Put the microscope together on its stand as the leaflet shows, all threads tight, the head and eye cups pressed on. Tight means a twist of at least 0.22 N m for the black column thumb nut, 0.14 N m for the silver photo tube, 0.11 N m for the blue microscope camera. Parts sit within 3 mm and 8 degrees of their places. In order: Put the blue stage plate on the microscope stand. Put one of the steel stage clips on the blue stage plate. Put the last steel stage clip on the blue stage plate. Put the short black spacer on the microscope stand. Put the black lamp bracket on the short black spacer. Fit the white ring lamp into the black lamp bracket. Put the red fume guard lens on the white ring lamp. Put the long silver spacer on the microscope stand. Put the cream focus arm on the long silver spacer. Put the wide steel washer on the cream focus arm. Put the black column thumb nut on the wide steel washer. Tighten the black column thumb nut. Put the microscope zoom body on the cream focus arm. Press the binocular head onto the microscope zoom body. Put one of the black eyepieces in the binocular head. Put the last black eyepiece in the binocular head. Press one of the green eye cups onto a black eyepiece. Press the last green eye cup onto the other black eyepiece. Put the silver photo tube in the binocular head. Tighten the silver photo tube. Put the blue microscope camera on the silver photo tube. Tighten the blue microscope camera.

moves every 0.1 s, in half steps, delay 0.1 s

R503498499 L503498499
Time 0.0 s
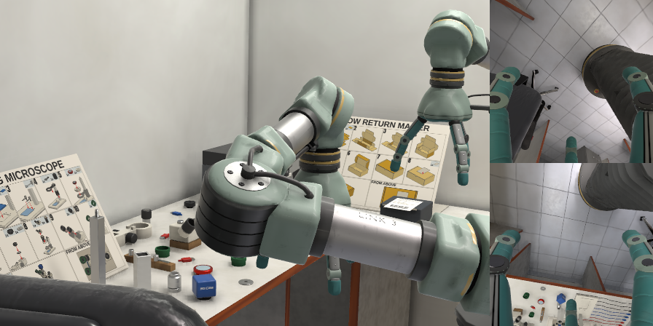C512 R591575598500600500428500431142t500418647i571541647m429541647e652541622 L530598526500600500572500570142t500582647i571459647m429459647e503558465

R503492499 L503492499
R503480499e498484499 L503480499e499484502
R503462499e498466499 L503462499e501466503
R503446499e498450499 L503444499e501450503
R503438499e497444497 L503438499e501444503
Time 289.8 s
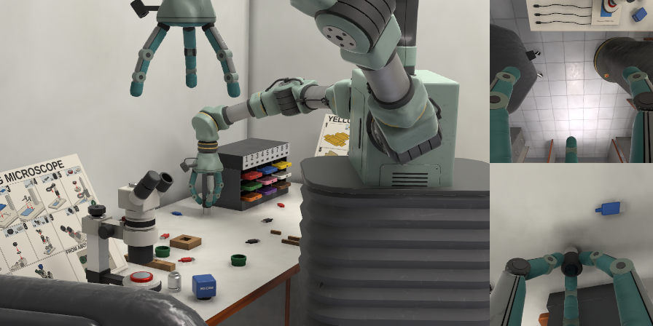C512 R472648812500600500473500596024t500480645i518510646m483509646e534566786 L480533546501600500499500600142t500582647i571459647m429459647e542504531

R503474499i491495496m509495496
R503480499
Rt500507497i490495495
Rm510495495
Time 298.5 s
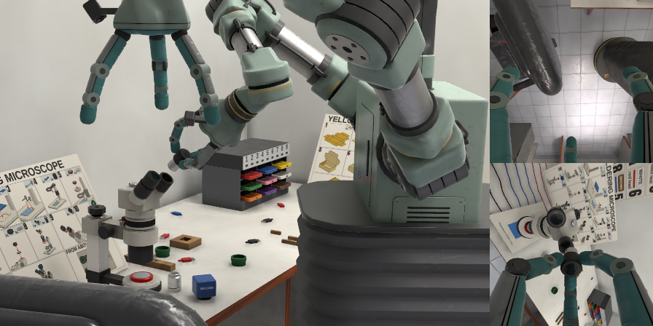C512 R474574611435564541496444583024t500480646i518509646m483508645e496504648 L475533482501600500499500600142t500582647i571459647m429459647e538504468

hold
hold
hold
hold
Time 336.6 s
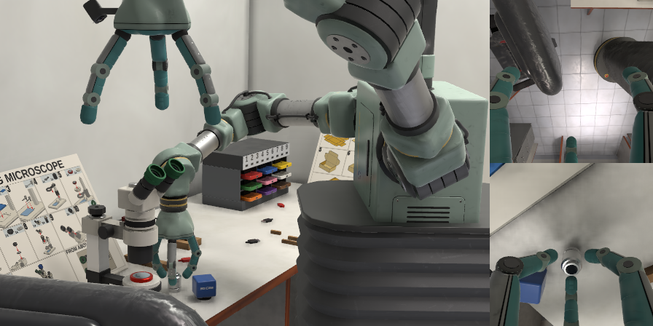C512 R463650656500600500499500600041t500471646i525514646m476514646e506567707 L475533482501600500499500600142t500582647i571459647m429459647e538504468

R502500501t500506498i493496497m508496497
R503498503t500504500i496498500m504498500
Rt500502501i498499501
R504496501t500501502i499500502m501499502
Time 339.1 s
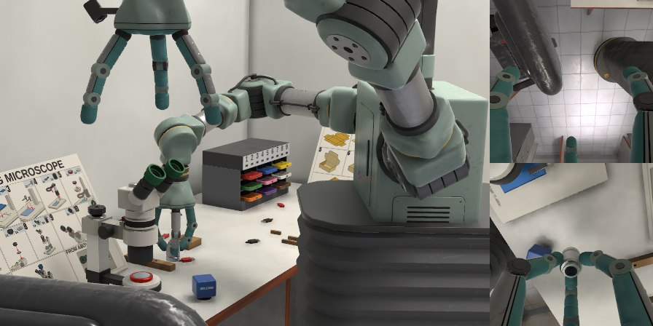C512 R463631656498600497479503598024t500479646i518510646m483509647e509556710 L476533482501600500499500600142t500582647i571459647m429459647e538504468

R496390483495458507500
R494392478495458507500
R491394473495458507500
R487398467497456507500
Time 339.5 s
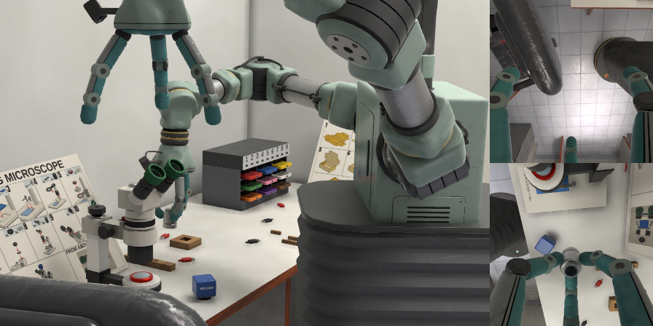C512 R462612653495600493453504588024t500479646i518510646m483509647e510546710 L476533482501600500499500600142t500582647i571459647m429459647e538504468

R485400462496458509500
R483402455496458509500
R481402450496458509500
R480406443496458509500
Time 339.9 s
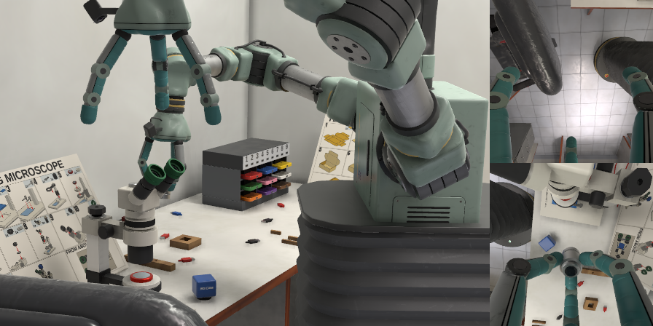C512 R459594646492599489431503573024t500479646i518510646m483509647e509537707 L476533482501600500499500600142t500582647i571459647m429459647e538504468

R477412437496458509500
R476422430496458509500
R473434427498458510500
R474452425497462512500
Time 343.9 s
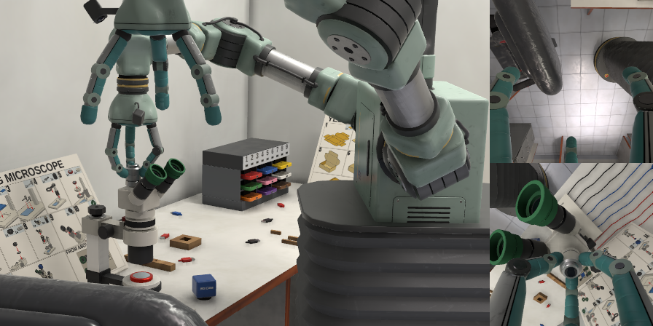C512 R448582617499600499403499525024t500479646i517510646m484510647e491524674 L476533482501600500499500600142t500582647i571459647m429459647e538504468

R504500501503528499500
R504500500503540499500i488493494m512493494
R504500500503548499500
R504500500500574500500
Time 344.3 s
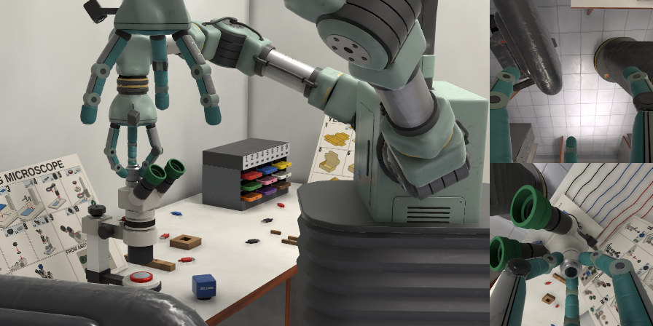C512 R448582617499600500407499538024t500479646i517510646m484510647e491524673 L476533482501600500499500600142t500582647i571459647m429459647e538504468

R504500500498602499500
R504498501498624499500
R504498501498632499500
R504498501500634500500
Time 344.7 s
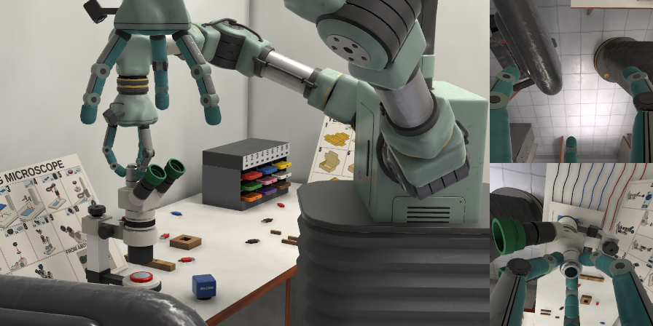C512 R448582617500600500441500581024t500479646i517510646m484510647e491525673 L476533482501600500499500600142t500582647i571459647m429459647e538504468

R502498501500634500500
R502498501500634500500i488494494m511492494
R502498501499634502500
R502500501499632502500
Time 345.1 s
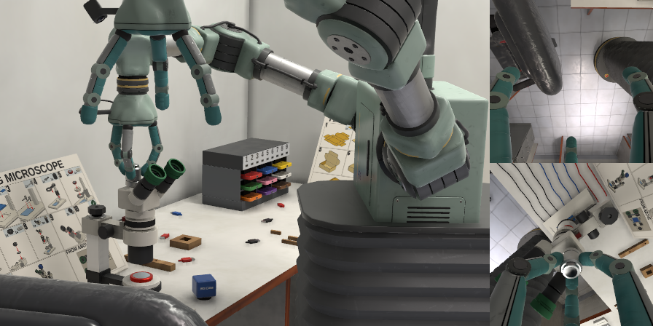C512 R448582617500600500520500598024t500479646i517510646m484510647e490526673 L476533482501600500499500600142t500582647i571459647m429459647e538504468

R502500501497632501500
R502498501498632499500
R501498503498634499500
R501498503500634500500
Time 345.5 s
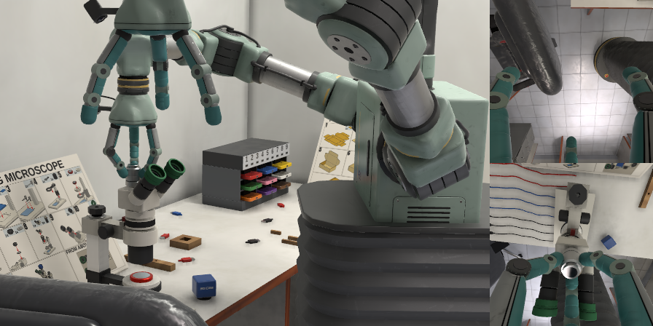C512 R448582616499600500585501552024t500479646i517511646m484510647e489529674 L476533482501600500499500600142t500582647i571459647m429459647e538504468

R501498503500634500500e491526496
R504498501500632500500
R503498503498632499500
R503498503500632500500
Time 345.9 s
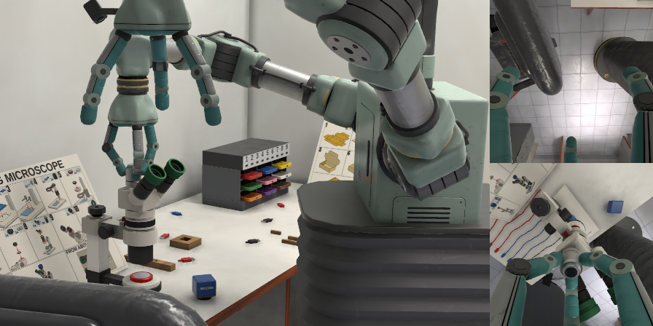C512 R448582616500600500596500473024t500479646i517511646m484510647e488533674 L476533482501600500499500600142t500582647i571459647m429459647e538504468

R501498503500634500500
R501498503500634500500
R501498503499634502500
R503498503499632502500
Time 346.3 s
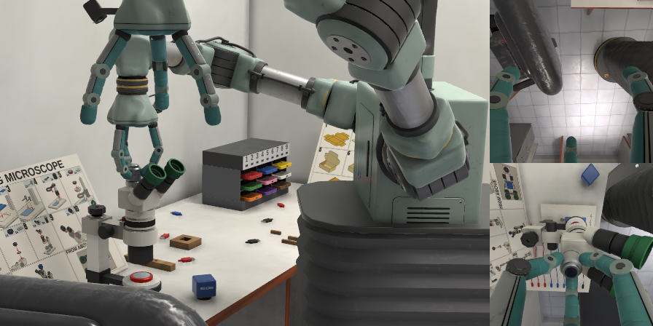C512 R448582616500600500545500411024t500479646i517511646m484510647e487536674 L476533482501600500499500600142t500582647i571459647m429459647e538504468

R503498503498632499500i489493495m512491493
R503498503498632499500e491532494
R503498503498626499500
R503498503500588500500
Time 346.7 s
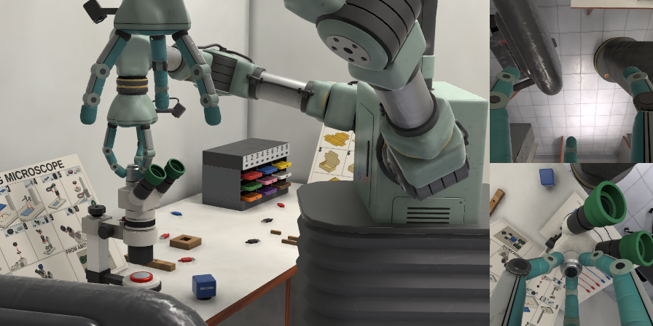C512 R448582616500600500466500406024t500479646i517511646m484510646e486540674 L476533482501600500499500600142t500582647i571459647m429459647e538504468

hold
hold
hold
hold
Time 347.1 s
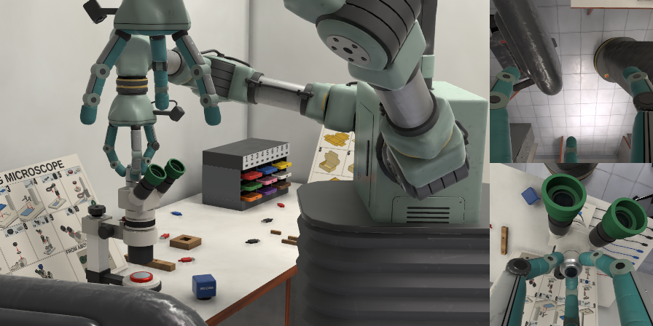C512 R448582617500600500433500426024t500479646i517510646m484510646e486543673 L476533482501600500499500600142t500582647i571459647m429459647e538504468

R504498501t500505498i494496498m506495497
Rt500499500i499500500m501500500
R506498502t500498500i501501500m499501500
R507498503500494500500t500497500i502501500m498501500
R507498503500456500500t500497500i504502500m497502500
R506498502500412500500t500496500i504502500m495502500
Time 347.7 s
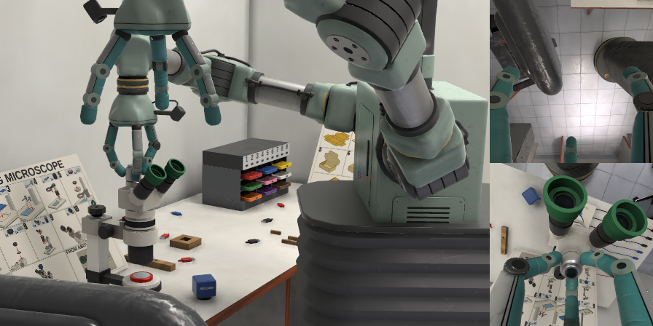C512 R448582617500600500435500424029t500477647i519512646m481512647e486543673 L476533482501600500499500600142t500582647i571459647m429459647e538504468

R504498501500382500500m495502499
R502496501500372500500i502501500
R502496501499370502500m499501500
R501496503499370502500i501500500
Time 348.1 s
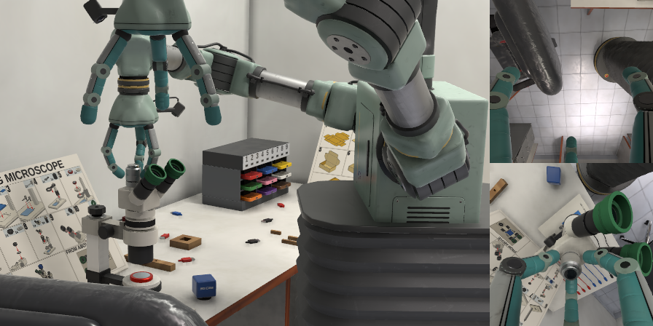C512 R448582616500600500499500400038t500473647i522514646m476514646e487539674 L476533482501600500499500600142t500582647i571459647m429459647e538504468

R501498503500370500500
R501498503502370501500
R504498501502370501500m500499500
R504498501500370500500e501490496
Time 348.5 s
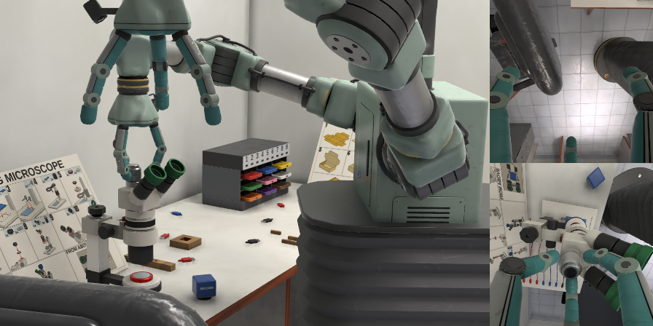C512 R448582616500600500572500430038t500473647i523513646m476514647e488534674 L476533482501600500499500600142t500582647i571459647m429459647e538504468

R503498503500370500500
R501498503500368500500
R503498503500368500500
R504496501500370500500
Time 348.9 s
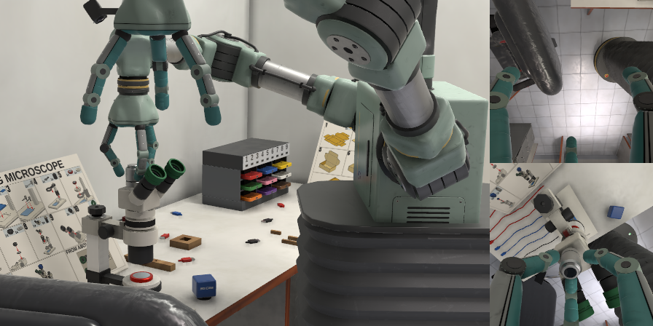C512 R448582616500600500600500504038t500473647i523513646m476513647e489532674 L476533482501600500499500600142t500582647i571459647m429459647e538504468

R504496501500370500500
R502496501500370500500
R502498501500370500500
R503498503500370500500
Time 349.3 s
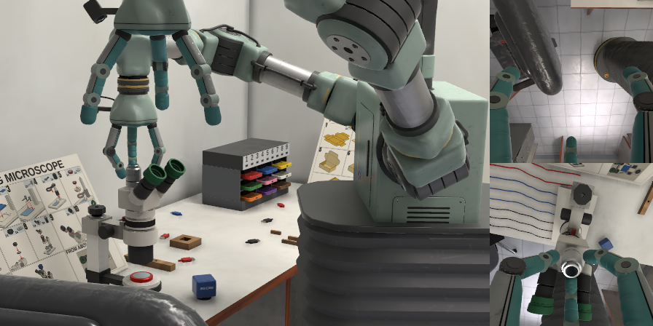C512 R448582616500600500566500575038t500473647i523513646m476513647e490528674 L476533482501600500499500600142t500582647i571459647m429459647e538504468

R503496503499370502500
R503498503499370502500
R503498503500370500500
R503498503502376501500
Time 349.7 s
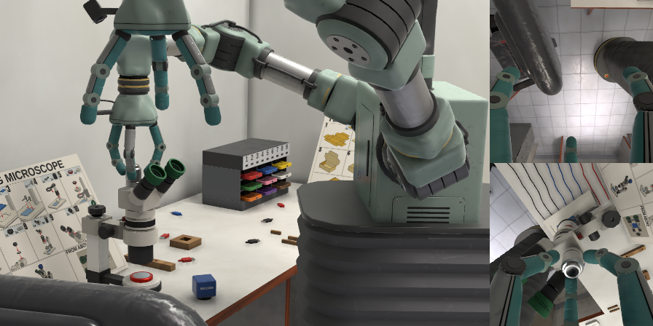C512 R448582616499600500492500600038t500473647i523513646m476513647e491525674 L476533482501600500499500600142t500582647i571459647m429459647e538504468

R504496501500414500500
R504498501500456500500
hold
Rt500504500i497498500m504498500
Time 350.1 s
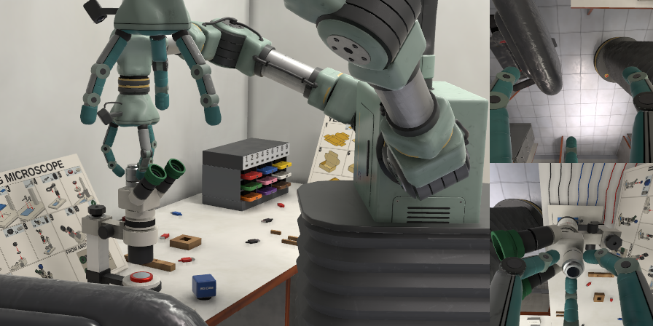C512 R449582616500600500446500584038t500473647i523513646m476513647e491524673 L476533482501600500499500600142t500582647i571459647m429459647e538504468

Rt500505500i496498500m505498500
Rt500505500i496498500m505498500
Rt500505500i496498500m505497500
Rt500505500i500500499m505497500
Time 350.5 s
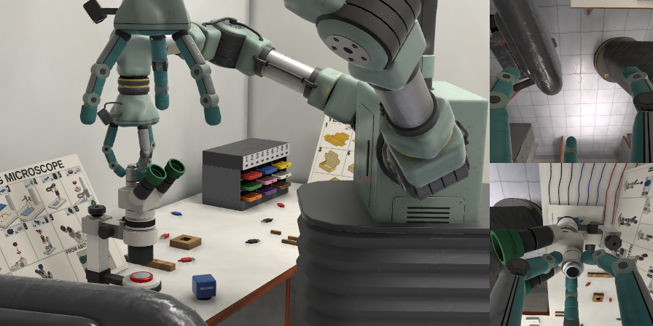C512 R448582617499600500446500584029t500478647i521512647m481511647e491524673 L476533482501600500499500600142t500582647i571459647m429459647e538504468

Rt500502500m505497500
Rt500502499i495497498m504498498
Rt500506497i490494496m508495495
R501498503500508500500t500507497i489493496m508495495
R502496501500544500500
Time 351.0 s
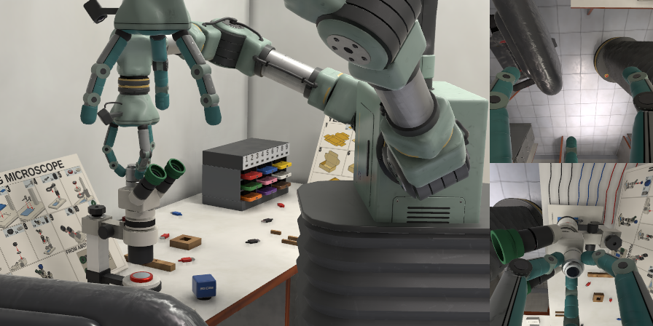C512 R449582617500600500446500584026t500480647i520512646m483510647e491524673 L476533482501600500499500600142t500582647i571459647m429459647e538504468

R502496501500584500500
R502496501499614502500i490495497
R501498503499624502500i490495496m508495496e493520502
R503498503499626502500t500508496i489494495m510494495
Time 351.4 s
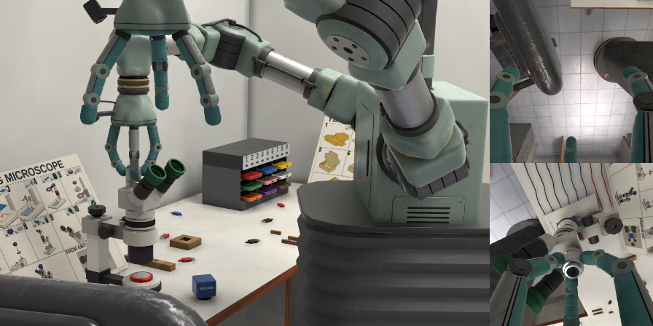C512 R448582616499600500494500600025t500480647i520511647m483510647e491525673 L476533482501600500499500600142t500582647i571459647m429459647e538504468

R503498503498626499500t500509496i488494495
R503498503498624499500t500510495i487494494m512493494
R502496505498624499500
R502496505500626500500
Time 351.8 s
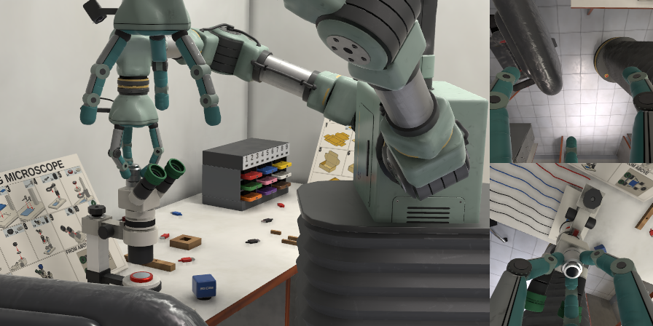C512 R448582616499600500565500576025t500480646i519510646m484509646e490528674 L476533482501600500499500600142t500582647i571459647m429459647e538504468

R502496505500626500500t500510496m511494494
R503496503500626500500
R503496503500626500500
R505496504498626499500
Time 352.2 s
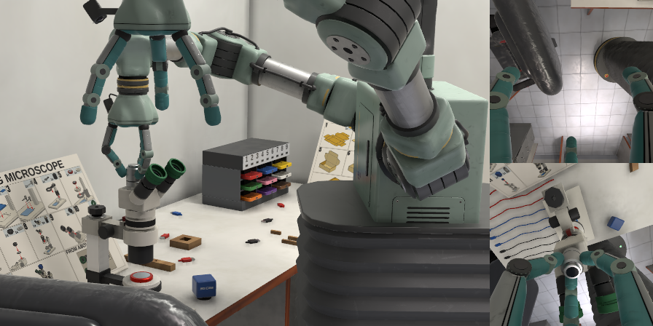C512 R448582616499600500600501508025t500480646i519510646m483509646e489530674 L476533482501600500499500600142t500582647i571459647m429459647e538504468

R506496502498626499500e491524496
R506496502500624500500
R506496502500624500500
R506496502500624500500
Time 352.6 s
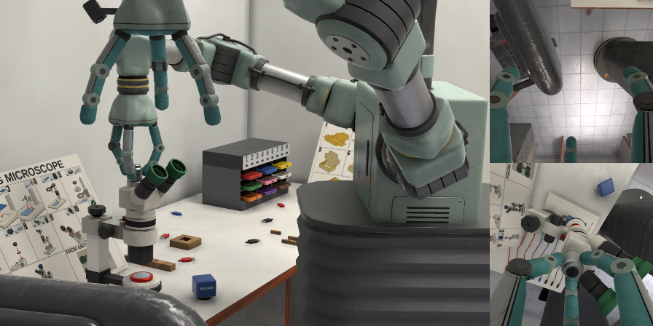C512 R448582617500600500577500436025t500480646i519511646m483510646e488533674 L475533482501600500499500600142t500582647i571459647m429459647e538504468

R506496502500626500500
R504496501500626500500
R504496501498626499500
R504496501497624501500e490534494
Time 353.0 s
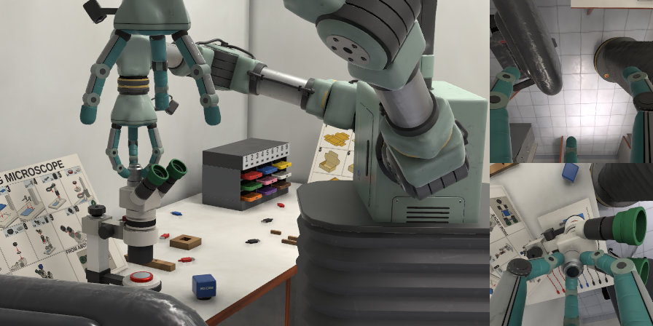C512 R448582617500600500510500400025t500480646i519511646m483510646e487537674 L476533482501600500499500600142t500582647i571459647m429459647e538504468

R504496501499624502500
R504496501500626500500
R502496501500618500500
R504496501498582499500
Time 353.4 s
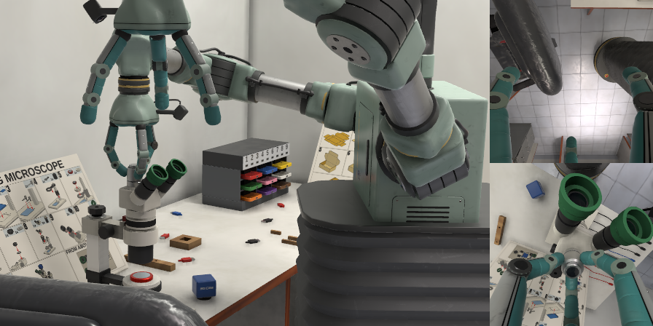C512 R448582617499600500437500422025t500480646i519511646m483510646e486542674 L475533482501600500499500600142t500582647i571459647m429459647e538504468

R504496501500540500500
hold
R504496501500502500500
hold
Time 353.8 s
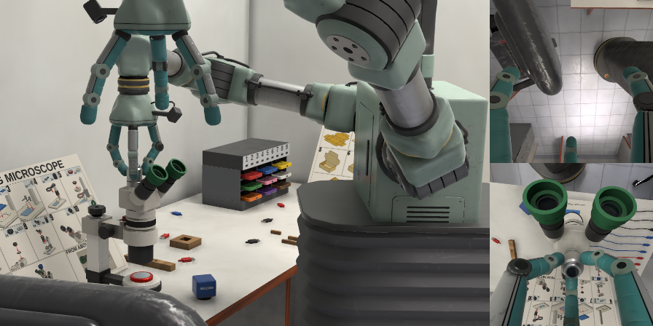C512 R448582617500600500419500442025t500480646i519511646m483510646e485544673 L476533482501600500499500600142t500582647i571459647m429459647e538504468

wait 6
Rt500505498i494497498m506496497
Rt500501500i499500500m501500500
Rt500498500i501501500m499501500
R504498501t500497500i502501500m498501500
Rt500496499i504502499m498501499
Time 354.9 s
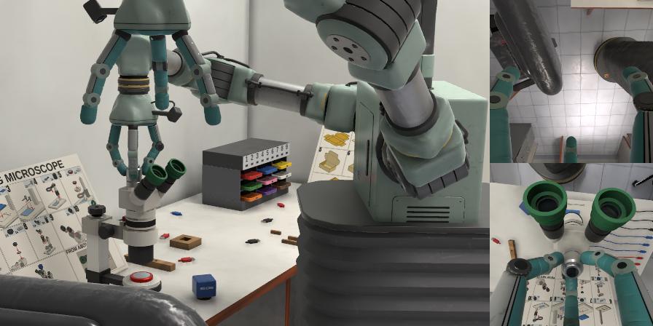C512 R448582617500600500419500441028t500479647i520512647m481511647e485544673 L476533482501600500499500600142t500582647i571459647m429459647e538504468

Rt500495500i504502500m497502499
Ri502501500m496502499
Rm497502500
R503498503500476500500
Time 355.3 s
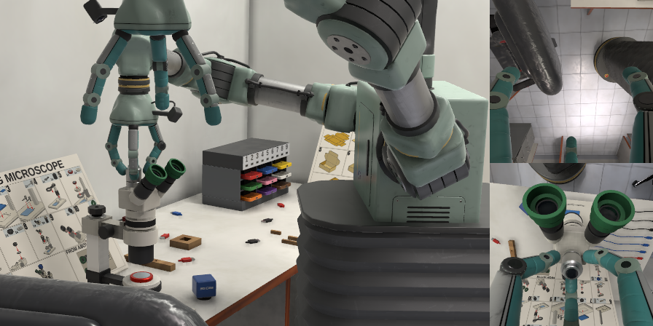C512 R449582616500600500419500441037t500474646i523513646m477513646e485544673 L476533482501600500499500600142t500582647i571459647m429459647e538504468

R503498503500434500500t500499500
R503496503500396500500
R501496503499378502500
R502496501500374500500
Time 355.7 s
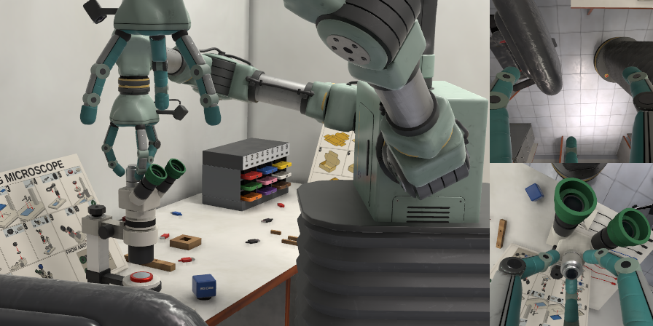C512 R449582617500600500450500413038t500473646i523513646m476514646e486542674 L476533482501600500499500600142t500582647i571459647m429459647e538504468

R502498501500372500500
R502498501500372500500
R501498503500372500500
R503498503500372500500
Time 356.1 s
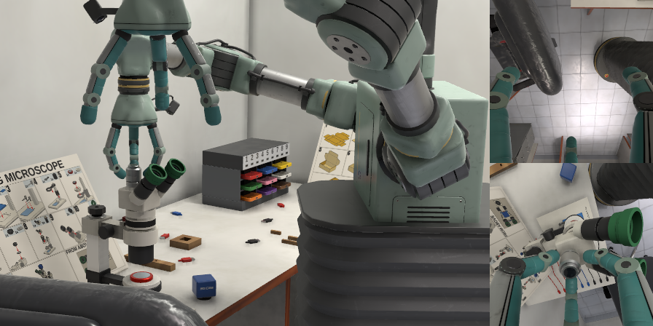C512 R448582616500600500527500404038t500473646i523513646m476514646e487537674 L476533482501600500499500600142t500582647i571459647m429459647e538504468

R503498503502372501500
R504498501500372500500
R504496501499372502500
R504498501500372500500
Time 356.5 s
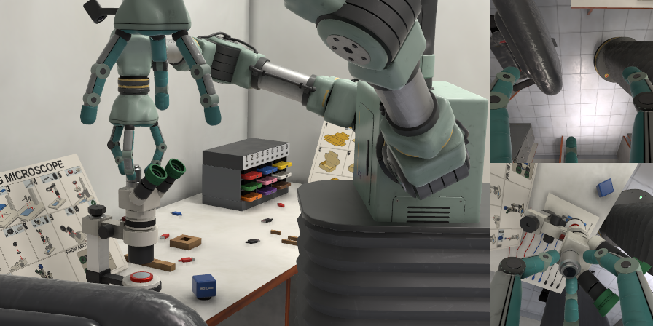C512 R448582616500600500588500452038t500473646i523513646m476514646e488533674 L476533482501600500499500600142t500582647i571459647m429459647e538504468

R503498503500374500500
R503498503500374500500e501492496
R501498503500372500500
R501498503500372500500
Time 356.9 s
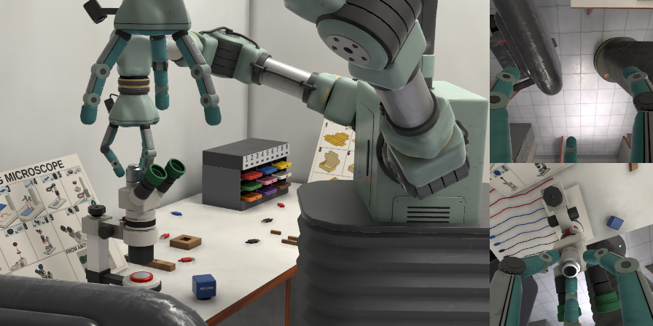C512 R449582616500600500596500528038t500473646i523513646m476514646e489530674 L476533482501600500499500600142t500582647i571459647m429459647e538504468

R501496503500372500500
R504496501499372502500
R504498501499372502500
R504498501500372500500
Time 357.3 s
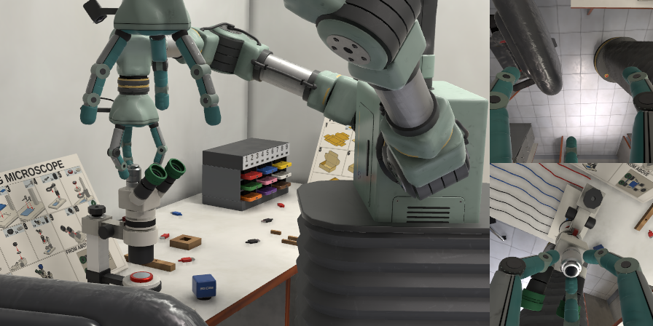C512 R449582616499600500547500588038t500473646i523513646m476514646e490527674 L476533482501600500499500600142t500582647i571459647m429459647e538504468

R503498503500372500500
R501496503500396500500
R501498503500438500500
hold
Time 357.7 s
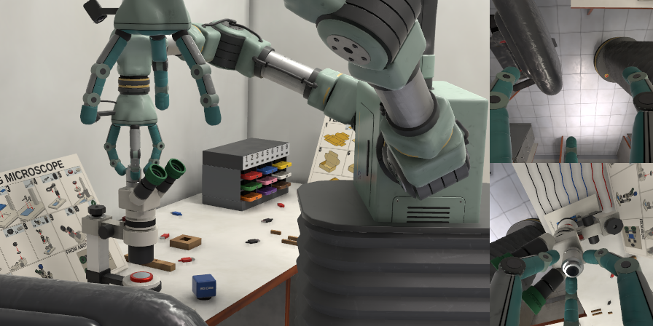C512 R449582617500600500478500597038t500473646i523513646m476514646e491525674 L476533482501600500499500600142t500582647i571459647m429459647e538504468

R504498501
Rt500504500i496498500m504498500
hold
Rt500504500i496498500m504498500
